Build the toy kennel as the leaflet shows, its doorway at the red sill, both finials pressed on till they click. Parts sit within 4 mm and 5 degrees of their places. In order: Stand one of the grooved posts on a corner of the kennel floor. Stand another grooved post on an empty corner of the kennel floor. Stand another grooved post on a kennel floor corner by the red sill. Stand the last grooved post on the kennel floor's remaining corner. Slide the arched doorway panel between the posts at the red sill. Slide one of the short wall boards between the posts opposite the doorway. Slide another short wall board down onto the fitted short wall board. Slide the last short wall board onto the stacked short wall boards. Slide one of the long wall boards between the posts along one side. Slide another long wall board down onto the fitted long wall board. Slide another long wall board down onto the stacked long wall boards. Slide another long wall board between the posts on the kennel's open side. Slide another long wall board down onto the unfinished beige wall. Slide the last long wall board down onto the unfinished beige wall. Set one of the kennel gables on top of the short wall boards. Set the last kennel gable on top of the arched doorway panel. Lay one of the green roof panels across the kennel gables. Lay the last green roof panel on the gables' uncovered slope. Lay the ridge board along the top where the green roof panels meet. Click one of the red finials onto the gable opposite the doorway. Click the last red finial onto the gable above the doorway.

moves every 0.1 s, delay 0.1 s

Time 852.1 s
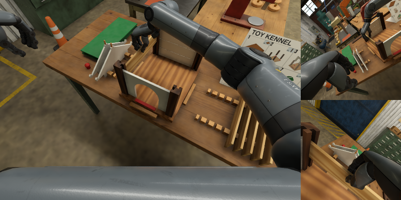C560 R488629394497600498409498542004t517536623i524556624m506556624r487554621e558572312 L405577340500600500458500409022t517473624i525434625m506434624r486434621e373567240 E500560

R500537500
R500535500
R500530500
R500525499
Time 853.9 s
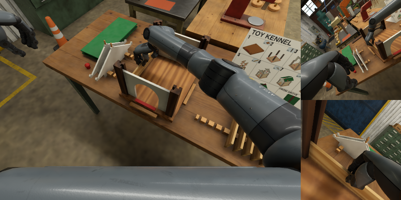C560 R488650394497600498409499542004t517535623i524556624m506556624r487554621e546577309 L405577340500600500458500409022t517473624i525434625m506434624r486434621e373567240 E500560

Rt500499500i500501500m500501500r500501500
Rt500499500i500502500m500502500r500502500
Rt500499500i500502500m500503500r500503500
Rt500499499i500502500m500503500r500503500
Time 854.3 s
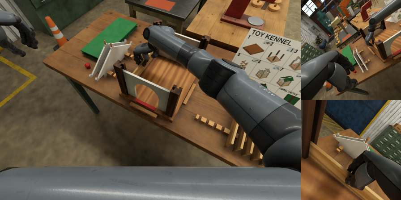C560 R488650394497600498409499542009t516532624i525559625m506558624r487556621e546577309 L405577340500600500458500409022t517473624i525434625m506434624r486434621e373567240 E500560

Rt500493499i501508500m500508500r499509500
Rt500495500r499509500
Ri500505500
Rm500502500
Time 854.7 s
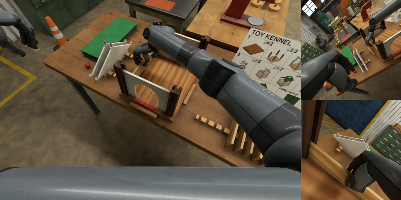C560 R488650394497600498409499542022t516527623i525566625m506565624r486565621e546577309 L405577340500600500458500409022t517473624i525434625m506434624r486434621e373567240 E500560

Rr500501500
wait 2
R500487500t501503500i500499500r500499500
R504474502t501511498i500495499m500497499
R520469506t501503500i500498500m500499500e529491505
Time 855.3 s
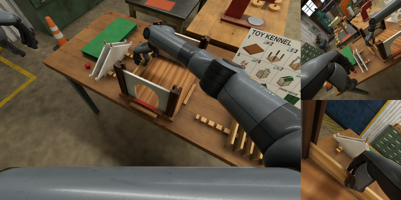C560 R488646394497600498409499542020t517529623i525565624m506566624r486566621e551576310 L405577340500600500458500409022t517473624i525434625m506434624r486434621e374567240 E500560

R535470511500501500500t501509497i500495498m500497499e531488505
R545472513t500495501i500502501m500500501
R548473511500501500500
R550477504t499494502i500503501
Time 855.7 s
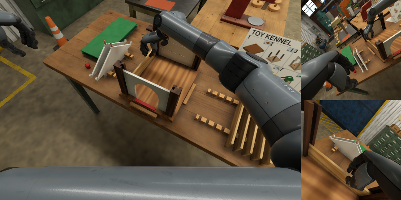C560 R503634399498600498410499543014t517533622i525563624m506564624r486565621e564572311 L405577340500600500458500409022t517473624i525434625m506434624r486434621e373567240 E500560

R552483494500501499500
R552490484
R551495476500501500500e553502478
R549499471500501500500
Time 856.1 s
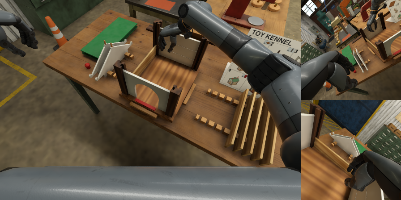C560 R525627395499600499410499544019t517529624i525565625m506564625r486565621e586572304 L405577340500600500458500409022t517473624i525434625m506434624r486434621e373567240 E500560

R548500470
R547500469499501500500
R547500469
R547501469499501499500
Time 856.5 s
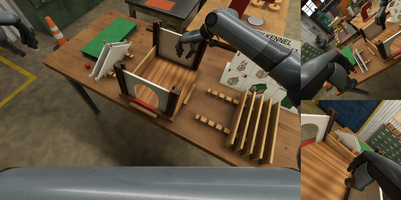C560 R546627382499600499411499546019t517529624i525565625m506564625r486565621e605572290 L405577340500600500458500409022t517473624i525434625m506434624r486434621e373567240 E500560

R547501470
R546501469500501500500e529486465
R546502468e527483464
R544504465
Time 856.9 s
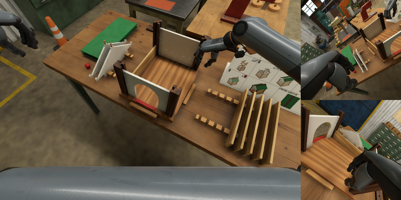C560 R566627369499600500412500547019t517529624i525565625m506564625r486565621e618567274 L405577340500600500458500409022t517473624i525434625m506434624r486434621e373567240 E500560

R541506462499501499500
R537508459
R534511457500501500500
R532513455500501500500
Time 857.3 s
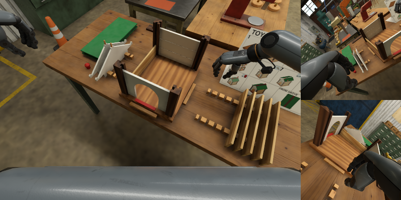C560 R584630352500600500412500548019t517529624i525565625m506564625r486565621e626557257 L405577340500600500458500409022t517473624i525434625m506434624r486434621e373567240 E500560

R530514454
R529514454e503462475
R528515456500501499500
R525518461
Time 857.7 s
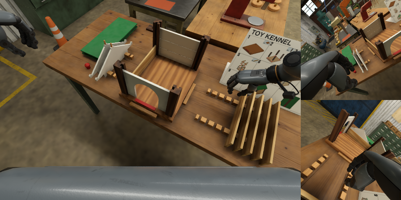C560 R597636332501600500413500549019t517529624i525565625m506564625r486565621e627542246 L405578340500600500458500409022t517473624i525434625m506434624r486434621e373567240 E500560

R520523468
R512525481
R506524491
R502515497
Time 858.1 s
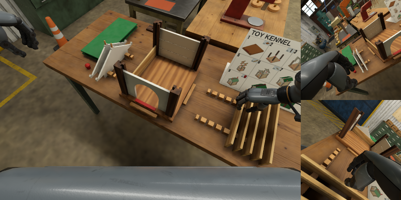C560 R604646321501600501413501550019t517529624i525565625m506564625r486565621e628542243 L405578340500600500458500409022t517473624i525434625m506434624r486434621e373567240 E500560

R500505500
hold
hold
R501507499
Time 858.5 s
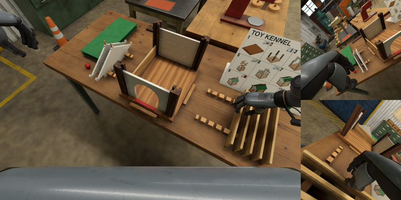C560 R604649320501600500413501550019t517529624i525565625m506564625r486565621e628544243 L405578340500600500458500409022t517473624i525434625m506434624r486434621e373567240 E500560

R503515499
R502518499
R501516500
R500513500
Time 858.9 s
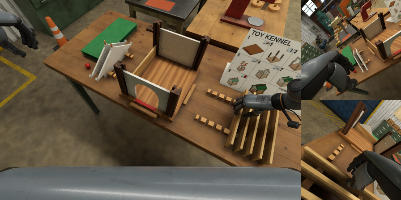C560 R605655320501600500413501549019t517529624i525565625m506564625r486565621e628550243 L405578340500600500458500409022t517473624i525434625m506434624r486434621e373567240 E500560

R499509500
R500505500
hold
R500500500
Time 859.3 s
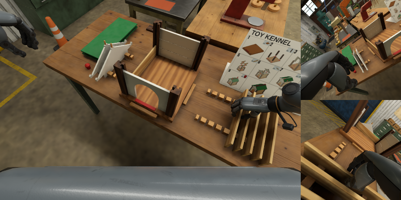C560 R605658320501600500413501550019t517529624i525565625m506564625r486565621e628553243 L405578340500600500458500409022t517473624i525434625m506434624r486434621e373567240 E500560

hold
Rt500504500i500497500m500497500r500497500
Rt500506500i500495500m500494500r500495500
Rt500506500r500495500
Rt500506500i500495500m500494500r500495500
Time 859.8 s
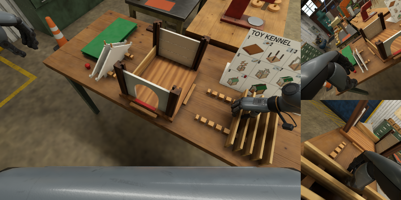C560 R605658320501600500413501550011t517533624i525561625m506560625r486561621e628553243 L405578340500600500458500409022t517473624i525434625m506434624r486434621e373567240 E500560

Rt500503500i500495500m500494500r500495500
Rt500500499i500495500m500499499r500495500
Rt501510497i500496499m500497498r501493500
Rt503528489i499489495m500493496r500497499
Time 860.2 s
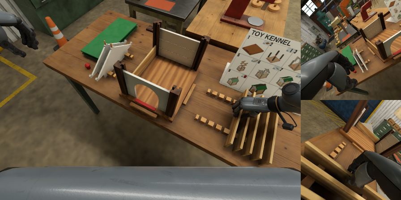C560 R605658320501600500413501549008t516533624i524557625m506557625r487556622e628553243 L405578340500600500458500409022t517473624i525434625m506434624r486434621e373567240 E500560

Rt506542479i498481490m500488495r501494497
Rt507545474i498478488m500487493r501491496
Rt508543475r501492496
hold
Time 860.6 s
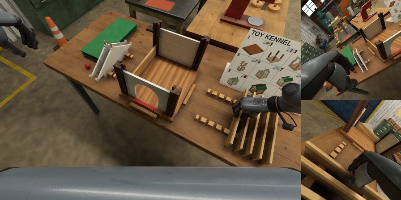C560 R605658320501600500413501549003t516537624i524556624m506557625r487556622e628553243 L405578340500600500458500409022t517473624i525434625m506434624r486434621e373567240 E500560

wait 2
R500500500500501500500
hold
R500498500
R500490500
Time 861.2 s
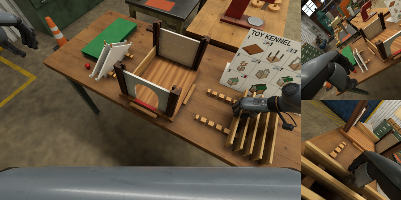C560 R605658320501600500413501550003t516537623i524556624m506557625r487557621e628553243 L405578340500600500458500409022t517473624i525434625m506434624r486434621e373567240 E500560

R500479500
R499467502
R496459506
R490457515501500501500
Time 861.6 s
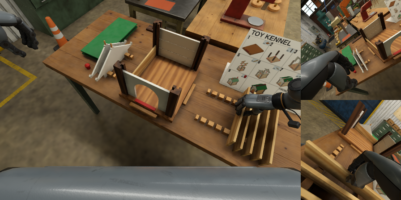C560 R604648321501600500413501550004t516537623i524557624m506556624r487556621e627541243 L405578340500600500458500409022t517473624i525434625m506434624r486434621e373567240 E500560

R485458524501499502500
R483458528501499503500
R483458529501500503500i498476488m500487494r500495498
R483458529502500502500
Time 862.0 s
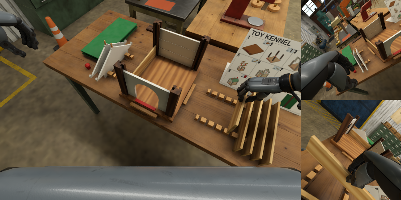C560 R598629331498600502413498549004t516537623i524557624m506556624r487554620e627536245 L405578340500600500458500409022t517473624i525434625m506434624r486434621e373567240 E500560

R482458529502499502500e500504508
R482458529502499502500
R482458529502499502500
R482459529501500502500
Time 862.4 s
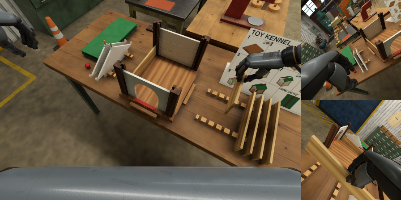C560 R590611344496600505413494548004t516537623i524557624m506556625r487554620e627540250 L405577340500600500458500409022t517473624i525434625m506434624r486434621e373567240 E500560

R482459529502500503500
R478461530502499503500
R474466531502499502500
R468473532502499502500
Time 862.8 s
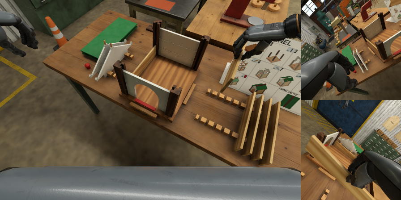C560 R581594357492599507412490547004t516537623i524557624m506556625r487554620e625549260 L405577340500600500458500409022t517473624i525434625m506434624r486434621e373567240 E500560

R463480532502499502500
R459487531502500502500
R457493529502500502500e483512535
R456497528503499503500e481511534
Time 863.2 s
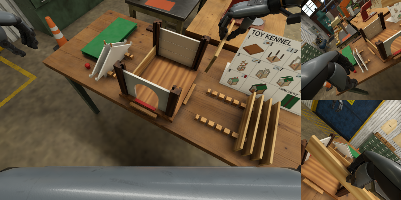C560 R565586370489599508412486546003t516537623i524557624m506556625r487554620e619556276 L405577340500600500458500409022t517473624i525434625m506434624r486434621e373567240 E500560

R455499529503499503500e478510534
R455500529
R455500528502500502500t510542476r500496498
R455501528503500503500
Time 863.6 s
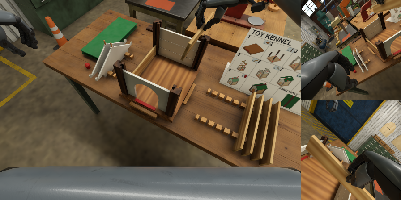C560 R545586383486598510412483545003t516537623i524557624m506556625r487554620e608559291 L405577340500600500458500409022t517473624i525434625m506434624r486434621e373567240 E500560

R455501528503500503500
R455500527503499502500
R453500525503499502500
R451500517502500503500
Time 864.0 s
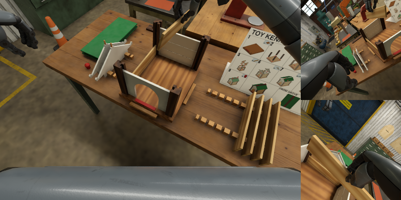C560 R525586395483598513412479543003t517537624i524557624m506556625r487554620e592561304 L405577340500600500458500409022t517473624i525434625m506434624r486434621e373567240 E500560

R449501507502500503500e474500515
R449500496503500503500
R451501488503500503500
R458506486
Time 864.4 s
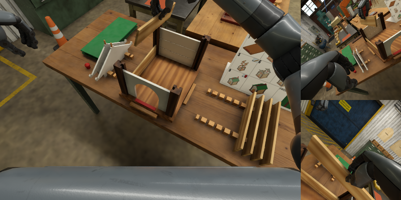C560 R502586397479596516413474542003t517537624i524557624m506556625r487554620e583562309 L405577340500600500458500409022t517473624i525434625m506434624r486434621e373567240 E500560

R468512488501499502500
R481517492
R494519497
R500512499t508542475r500498499
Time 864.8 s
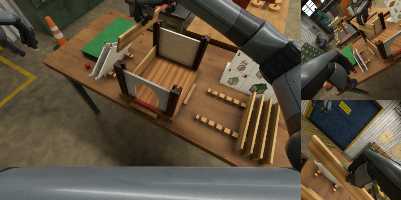C560 R490591393477596517413472540003t517537624i524557624m506556625r487554620e580566309 L405577340500600500458500409022t517473624i525434625m506434624r486434621e374567240 E500560

hold
R501499500501500500500
R500499500
hold
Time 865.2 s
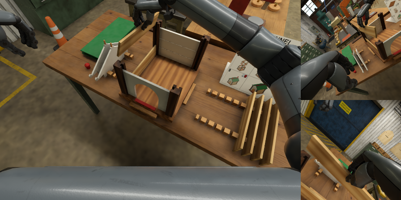C560 R490593393477596518413472540003t517537623i524557624m506556625r487554620e580566309 L405577340500600500458500409022t517473624i525434625m506434624r486434621e373567240 E500560

hold
R501499500502501499500
R500498499504501499500
R500499498505501498500
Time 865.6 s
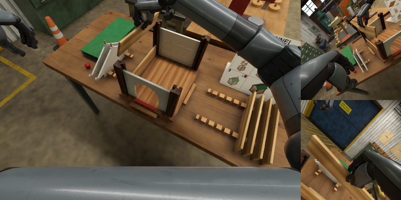C560 R490593393478596520413472540003t517537623i524557624m506556625r487554620e581567308 L405577340500600500458500409022t517473624i525434625m506434624r486434621e373567240 E500560

R500499498505501498500
R500499498504501498500
R500499499504501498500
R500499499505501498500
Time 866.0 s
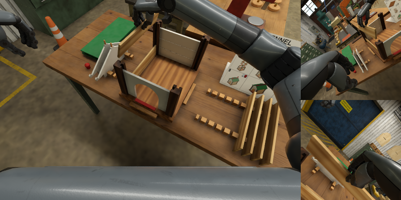C560 R490593392481595526413472540003t517537623i524557624m506556625r487554620e582567308 L405577340500600500458500409022t517473624i525434625m506434624r486434621e373567240 E500560

R501499498505501499500
R501499498504501499500
R500499499504501498500
hold
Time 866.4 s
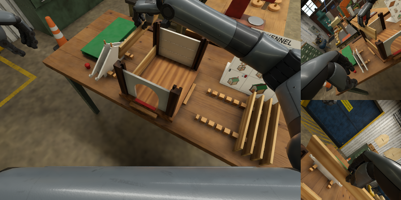C560 R491592392484593533413471539003t517537623i524557624m506556625r487554620e584568307 L405577340500600500458500409022t517473624i525434625m506434624r486434621e373567240 E500560

hold
hold
R501502499501499501500
R502505498e505500497
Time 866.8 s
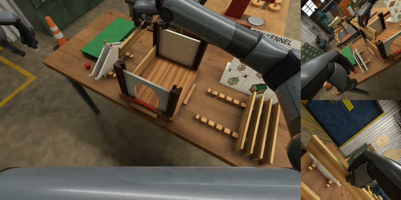C560 R491593392484593534412471539003t517537623i524557624m506556625r487554620e584568306 L405577340500600500458500409022t517473624i525434625m506434624r486434621e373567240 E500560

R502506498
R501504499501500500500
R501504499501499500500i498475487r500498500
R501503498
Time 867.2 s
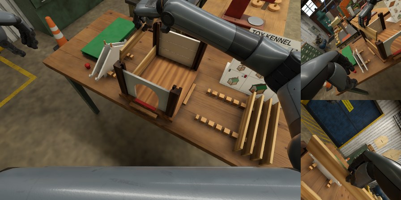C560 R491595392483592536412470537003t517537623i524557624m506556625r487554620e585569306 L405577340500600500458500409022t517473624i525434625m506434624r486434621e373567240 E500560

R501503498499498500500
R501503497
R500502498498499501500
R499503499
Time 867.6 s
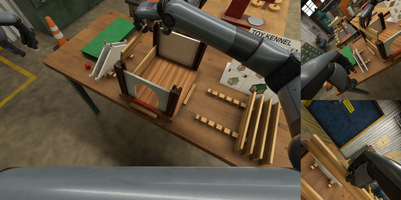C560 R491597391483592534412470536003t517537623i524557624m506556625r487554620e586569305 L405577340500600500458500409022t517473624i525434625m506434624r486434621e373567240 E500560

R499502500498500501500
R501502500
R502501500499501501500
hold
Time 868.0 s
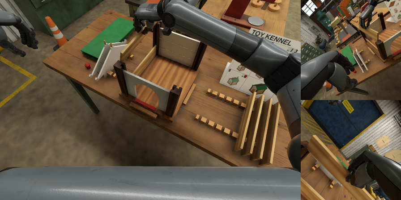C560 R491598391481593532412470537003t517537623i524557624m506556625r487554620e585570305 L405577340500600500458500409022t517473624i525434625m506434624r486434621e373567240 E500560

R502500500499502500500
R501499500498502498500
R497500502496501493500
R492500505494500488500
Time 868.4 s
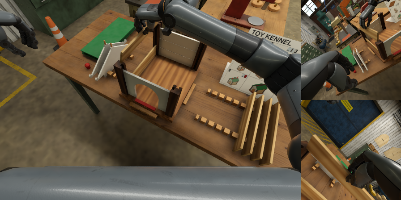C560 R492598391484594530413472540003t517537623i524557624m506556625r487554620e584568307 L405577340500600500458500409022t517473624i525434625m506434624r486434621e373567240 E500560

R490502506493499487500
R491503505493499488500
R495502503496500493500
hold
